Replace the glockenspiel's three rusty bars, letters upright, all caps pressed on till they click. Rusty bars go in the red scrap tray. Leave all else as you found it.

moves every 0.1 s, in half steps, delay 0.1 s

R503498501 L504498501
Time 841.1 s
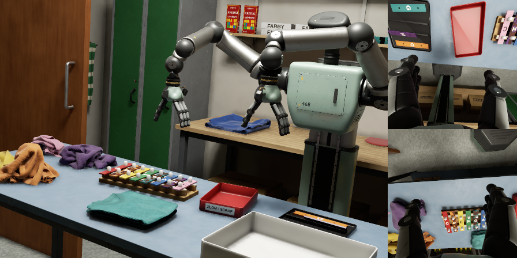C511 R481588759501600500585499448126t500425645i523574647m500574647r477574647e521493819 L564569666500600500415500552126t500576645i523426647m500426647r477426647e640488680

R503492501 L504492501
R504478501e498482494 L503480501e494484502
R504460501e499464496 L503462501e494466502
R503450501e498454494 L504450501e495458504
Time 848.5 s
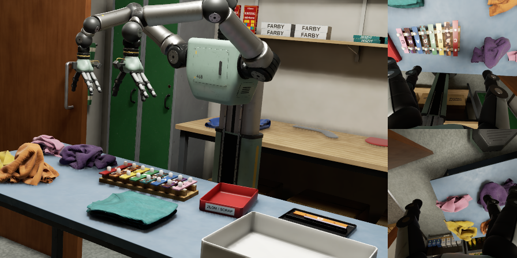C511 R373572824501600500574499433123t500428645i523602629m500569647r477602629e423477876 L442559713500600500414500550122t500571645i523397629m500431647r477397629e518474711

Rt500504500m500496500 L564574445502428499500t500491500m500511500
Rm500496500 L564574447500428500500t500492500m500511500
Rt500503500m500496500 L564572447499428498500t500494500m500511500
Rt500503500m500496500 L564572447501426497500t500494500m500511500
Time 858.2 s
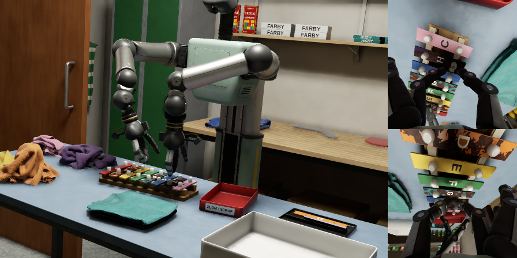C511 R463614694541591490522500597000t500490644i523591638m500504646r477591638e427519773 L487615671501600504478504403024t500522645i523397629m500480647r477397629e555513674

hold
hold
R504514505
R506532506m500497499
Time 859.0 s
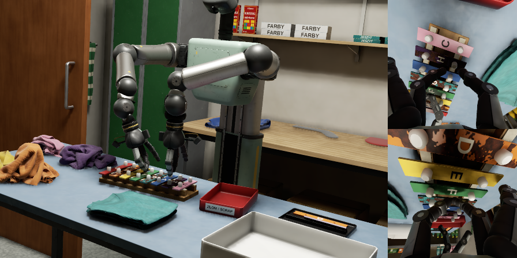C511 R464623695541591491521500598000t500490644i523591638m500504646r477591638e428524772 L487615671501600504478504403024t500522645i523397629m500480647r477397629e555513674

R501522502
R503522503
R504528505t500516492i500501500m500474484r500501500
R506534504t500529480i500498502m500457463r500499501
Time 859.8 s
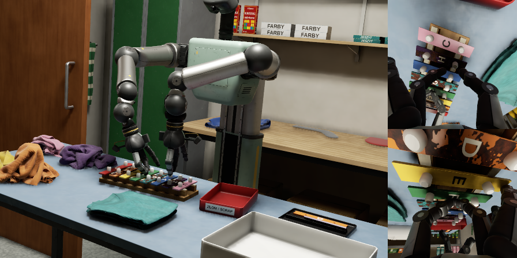C511 R464626694541591490521501598000t500494640i523593636m500504644r477586641e430527771 L487615672501600504478504403024t500522645i523397629m500480647r477397629e555513674

Rr500494503 L497502499
Rt500535475i500493504m500449450r500494503 L495516497500498500500
L491532497
L493538498
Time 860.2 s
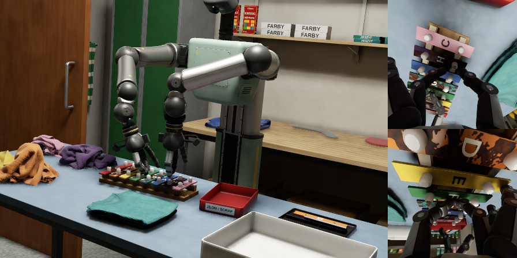C511 R464626694541591490521501598000t500495641i523592637m500504644r477579644e430527771 L486618671501600504479504402024t500522645i523397629m500480647r477397629e553515674

L497536499
L499528498
L502522499
L500512500
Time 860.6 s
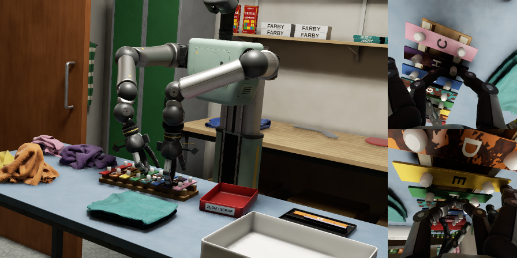C511 R464626694541591490521501598000t500495641i523592637m500504644r477578645e430527771 L486624671500600504479504402023t500521645i523397629m500480647r477397629e552519674

hold
hold
L503506501t500498501m500504500
L503504503t500496501m500505500
Lm500505500
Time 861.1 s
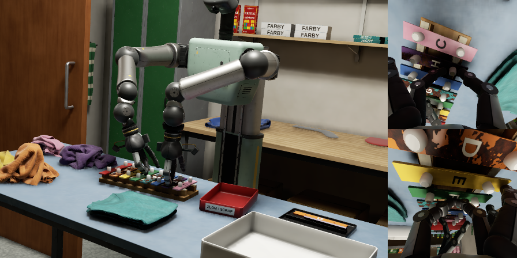C511 R464626694541591490521501598000t500495641i523592637m500504644r477578645e430527770 L486624671500600503479503402021t500520645i523397629m500482647r477397629e552519674

Lt500495500m500505500
Lt500495500m500505500
Lt500495500m500505500
Lt500501500m500502500
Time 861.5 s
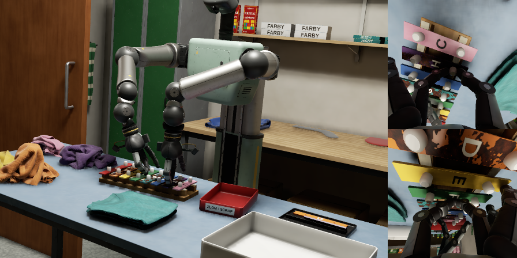C511 R464626694541591490521501598000t500495641i523592637m500504644r477578645e430527771 L486624671500600503479503402011t500516645i523397629m500487647r477397629e552519674

Lt500489495i500503503m500517492r500503503
Lt500478489i500506505m500532481r500506505
Lt500470483i500506505m500541470r500506505
Li500506505r500506505
Li500506505r500506505
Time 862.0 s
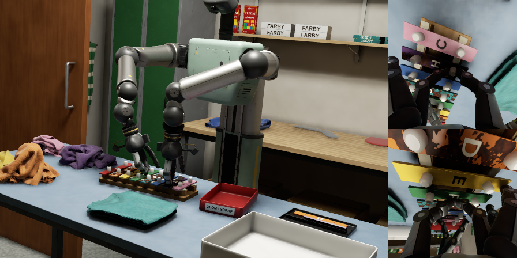C511 R464626694541591490521501598000t500495641i523592637m500504644r477578645e430527771 L486624671500600503479503402007t500514644i523402633m500489646r477402633e552519674

Li500506505r500506505
L501496504t500473485i500507505r500507505
L501484502
L501476502
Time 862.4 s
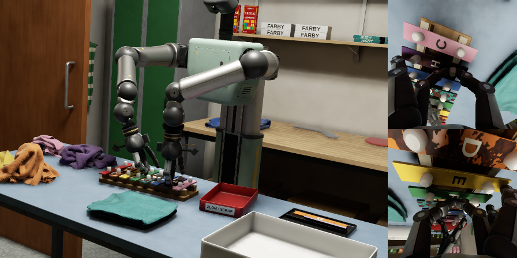C511 R464626694541591490521501598000t500495641i523592637m500504644r477578645e430527771 L486624671500600504479504402007t500514644i523408638m500489646r477406636e552519674

L501478502t500472484i500503502m500540471r500505503
Lt500473485i500503502r500504503
hold
Lr500503502
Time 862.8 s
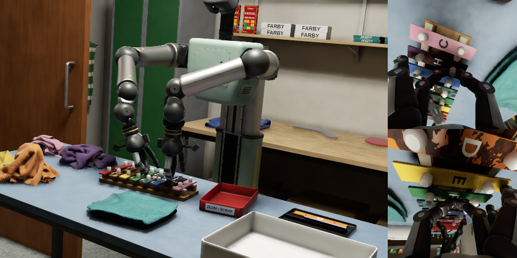C511 R464626694541591490522501598000t500495641i523592637m500504644r477578645e430527771 L486621671500600504479504402007t500514643i523412641m500489646r477412640e553517674

Lr500499499
hold
L499502498r500499499
Lr500502501
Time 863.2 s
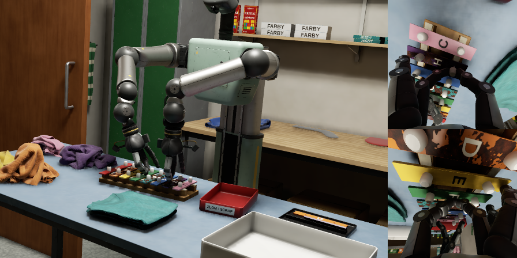C511 R464626694541591490521501598000t500495641i523592637m500504644r477578645e430527771 L486621671500600504479504402007t500514643i523414642m500489646r477412641e552517674

Lr500504502
hold
Lr500504502
L500498500t500475487m500539474r500504502e492492503
L500484500t500480491m500532481r500504502
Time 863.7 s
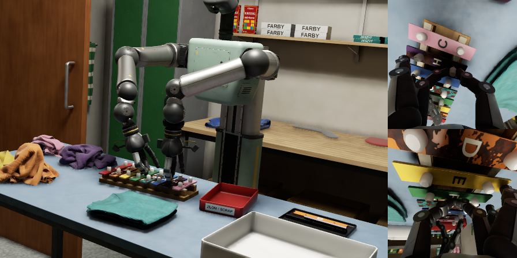C511 R464626694541591490521501598000t500495641i523592637m500504644r477578645e430527771 L486622671500600504479504402007t500514643i523414642m500489646r477416643e552517674

L499466504t500486494i500501500m500524487r500504502
L502466531500504500500t500491497m500517492r500503501
L507478563500508500500t500493498i500501500m500513495
L510490592499512498500t500495499i500503502m500510496r500502500
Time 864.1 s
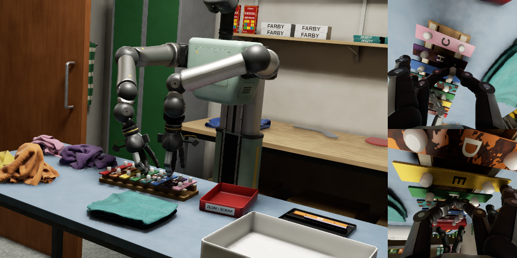C511 R464626694541591490521501598000t500495641i523592637m500504644r477578645e430527770 L487616675500600504477504403008t500515644i523415642m500489646r477421645e554513674

L511494608499514498500t500495499i500504502m500508497
L512498616500514500500t500496499i500502501m500506498r500498499
L511500614502514499500i500498499m500505498r500495498e475502506
L511502614502514499500t500496498i500497498m500504498r500492497e461498511
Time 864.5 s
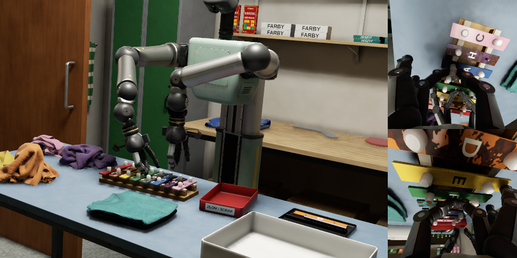C511 R464626694541591490521501598000t500495641i523592637m500504644r477578645e430527770 L489615699501600503467503406010t500516645i523418644m500489646r477422645e551513674

L510504611502514499500t500497499i500495497r500492496
L510528598502514499500i500495496m500504499r500493496
L509556577502512499500i500494496r500494496
L506572544500508500500i500495497m500504499r500495497
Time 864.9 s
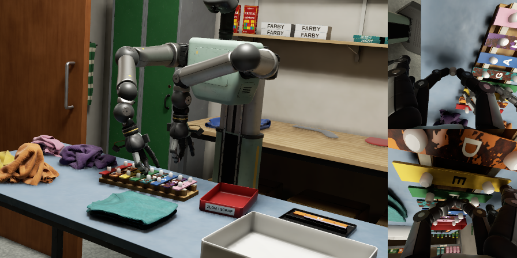C511 R464626694541591490521501598000t500495641i523592637m500504644r477578645e430527770 L492619721502600503457504410011t500516645i523413640m500488647r477413640e541517677

L503572514500504500500i500495497r500495497
L502556499t500498499
L499536498501502502500i500498498
L499524498i500498499r500498499
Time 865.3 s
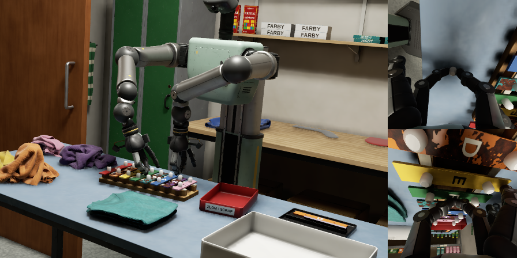C511 R464626694541591490521501598000t500495641i523592637m500504644r477578645e430527770 L492633725502600503455504411011t500516645i523408637m500488647r477408637e538526678

L500520500i500498499m500504498r500498499
L500512500r500499499
Lr500497498
hold
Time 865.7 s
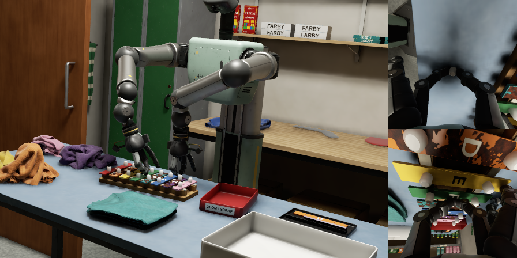C511 R464626694541591490521501598000t500495641i523592637m500504644r477578645e430527770 L492636725502600503454504411011t500516645i523406636m500488646r477406636e538528679

Li500499499r500499499
Lm500503499r500500499
L500502500t500499500i500500499m500501500r500501500
L500504500t500501500i500500501m500499500
L500502500r500501501
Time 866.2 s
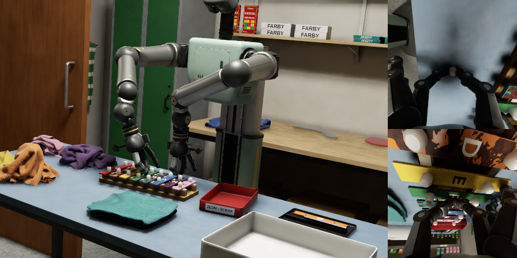C511 R464626694541591490521501598000t500495641i523592637m500504644r477578645e430527770 L492636725501600503454503411011t500516644i523406635m500487647r477405635e538528679

Lt500502500
Lt500502500m500499499
L499500498t500504501m500497500r500499500
Lt500507501m500495500
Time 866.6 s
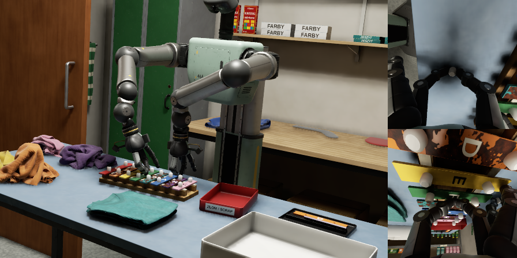C511 R464626694541591490521501598000t500495641i523592637m500504644r477578645e430527770 L492636725501600503454503411013t500516644i523405636m500486647r477405635e538528679

Lt500508501m500496500
Lm500498500
Lt500506500
L502500499
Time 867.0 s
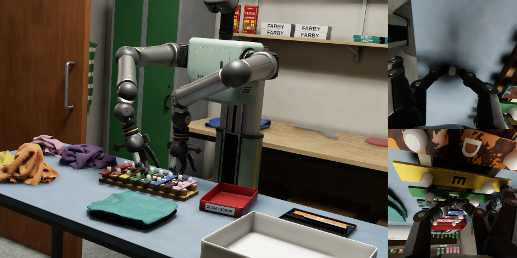C511 R464626694541591490521501598000t500495641i523592637m500504644r477578645e430527770 L492636725501600503454503411023t500522645i523406636m500481646r477404635e538528679

L502484499e498484501
L500464500t500501500
L498446501502498499500t500497500i500496497m500499500r500497498
L499434496502496499500i500494495r500496496
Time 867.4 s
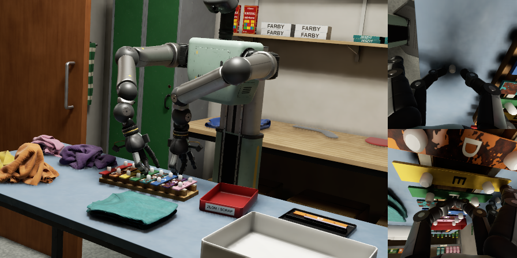C511 R464626694541591490521501598000t500495641i523592637m500504644r477578645e430527770 L492631725501600503454504411026t500525645i523405636m500481646r477404635e539522678

L502428474500492500500i500494495
L505430446500486500500i500495496m500499500r500496497
L507454413499482498500r500493493
L509484389499480498500i500498498e566482482
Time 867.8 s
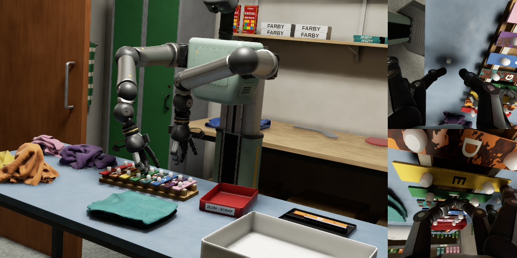C511 R464626694541590490521501598000t500495641i523592637m500504644r477578645e430527770 L492617719501600503460504409024t500522644i523399631m500481646r477404635e545515676

L508500381500480500500r500496496e561492486
L508502387500480500500r500496496e551500489
L507510413500484500500e532504494
L504520448500490500500r500496496
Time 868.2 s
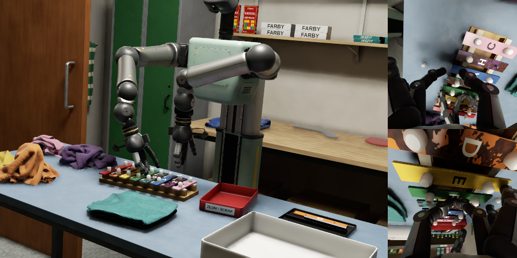C511 R464626694541591490521501598000t500495641i523592637m500504644r477578645e430527770 L495615692501600504476504403024t500522644i523398629m500480647r477402633e560513673

L501516477
hold
hold
Lr500496496
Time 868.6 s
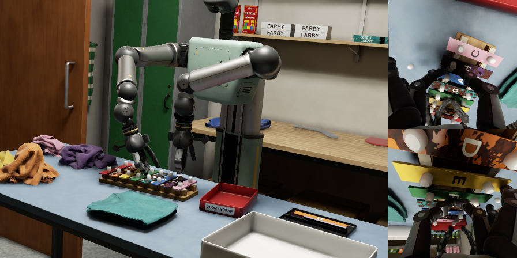C511 R464626694541591490521501598000t500495641i523592637m500504644r477578645e430527770 L495618688500600504478504402024t500522644i523398629m500480647r477402633e560514672

Lr500494494
L500512500
L500526500
L500528500r500496496
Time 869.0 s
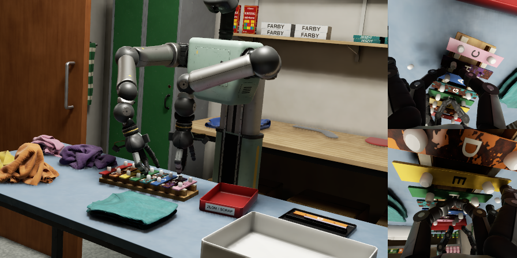C511 R464626694541591490521501598000t500495641i523592637m500504644r477578645e430527770 L495619688500600504478504402024t500522644i523398629m500480647r477401633e560514672

L500522500
L500518500
L500516500
L500510500
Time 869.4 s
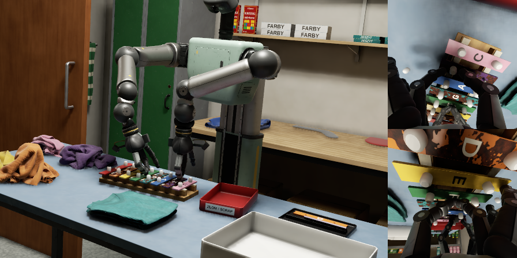C511 R464626694541591490521501598000t500495641i523592637m500504644r477578645e430527770 L495624688501600504478504402024t500522644i523398629m500480647r477401633e559518672

Lt500500501r500496496
hold
hold
Lt500499501m500503500
L499504503t500496501m500505500
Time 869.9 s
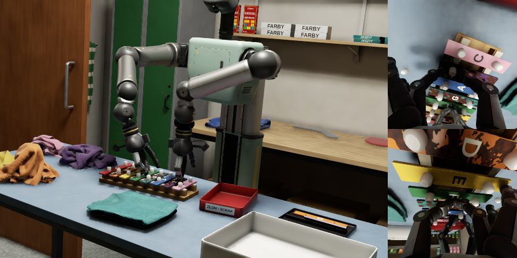C511 R464626694541591490521501598000t500495641i523592637m500504644r477578645e430527770 L495624687500600503478503402023t500521644i523398629m500480647r477402633e559518672

hold
Lt500496500m500505500
Lt500495500m500505500
Lt500495500m500505500
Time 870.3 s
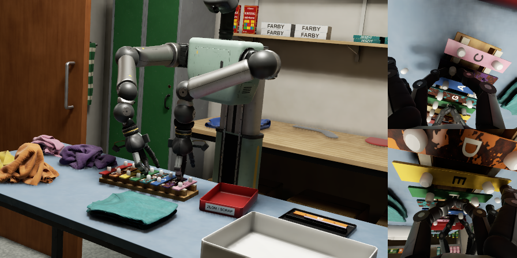C511 R464626694541591490521501598000t500495641i523592637m500504644r477578645e430527770 L495624687500600503478503402014t500517645i523398629m500486647r477402633e559518672

Lt500495500m500502500
Lt500496499i500501501m500508497r500496496
Lt500485493i500505504m500525487r500498499
Lt500475486i500506505m500538475r500501501
Lt500472483i500506505m500541470r500505503
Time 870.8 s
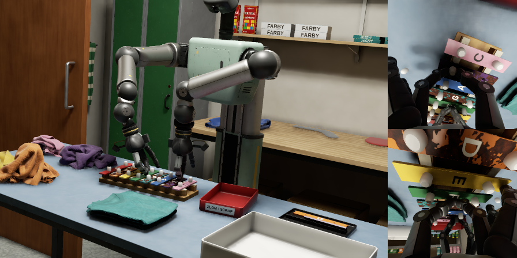C511 R464626694541591490521501598000t500495641i523592637m500504644r477578645e430527770 L495624687500600503478503402008t500514644i523401632m500488646r477401633e559518672

Lt500472484i500506505m500542470r500507505
Li500506505r500506505
Li500507505r500507504
Li500507504r500507504
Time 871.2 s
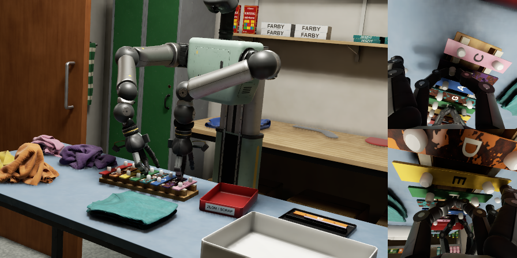C511 R464626694541591490521501598000t500495641i523592637m500504644r477578645e430527770 L495625687500600503478503402007t500513643i523408638m500488646r477409638e559518672

Li500506504r500506504
Li500507504r500507504
Li500507504r500507504
Li500505502r500504502
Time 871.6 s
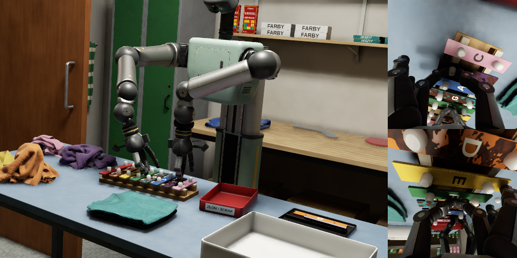C511 R464626694541591490521501598000t500495641i523592637m500504644r477578645e430527770 L495625687500600503478503402007t500513643i523416642m500488646r477417643e559518672

Li500503502r500502501
Li500503501r500502501
L501496504
L501486504
L501478502i500502501
hold
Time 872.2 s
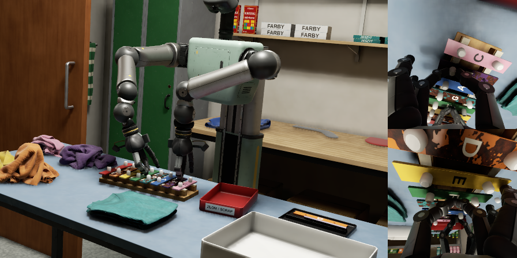C511 R464626694541591490521501598000t500495641i523592637m500504644r477578645e430527771 L495624687500600504478504402007t500514644i523421645m500489646r477420645e559517672

hold
hold
hold
hold
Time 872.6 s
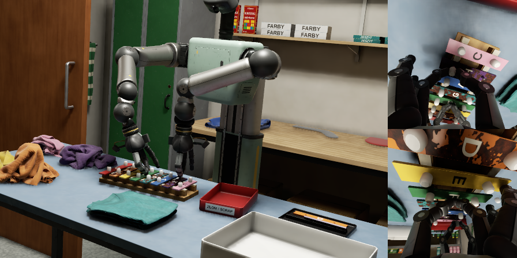C511 R464626694541591490521501598000t500495641i523592637m500504644r477578645e430527770 L495622688500600504478504402007t500513644i523422645m500489646r477420645e560517672

L500480500
L500462506t500478489i500501500m500535478r500501500
L503466539500508500500t500484493i500502501m500528485r500502500
L509480577499514498500t500490496m500520491e484484503
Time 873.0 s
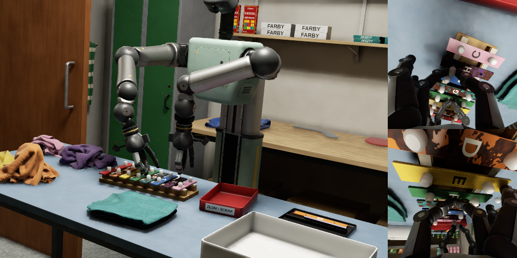C511 R464626694541591490521501598000t500495641i523592637m500504644r477578645e430527770 L495618688500600504478504402007t500513644i523423645m500489646r477421645e560515672

L512490604499520498500t500492497m500515493r500502501e470490506
L511500614500522500500t500494498i500500499m500512495e460500507
L511522608502522499500t500495498i500499499m500510496e452520508
L510546594502520499500t500496499i500497498m500508497r500498499e444534510
